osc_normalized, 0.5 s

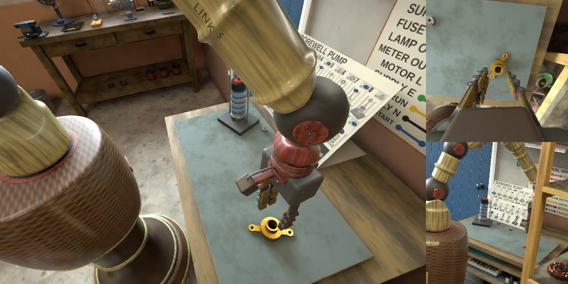R 420 -459 117, 1 1 -100, -19 -98 -1, 45. Base. Camera 218 -561 555, 36 59 -72, 81 -58 -8

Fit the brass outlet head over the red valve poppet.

[-0.013, -0.025, -0.142, -0.005, -0.004, 0.016, 0.32, 0.000, 0.000, 0.000]
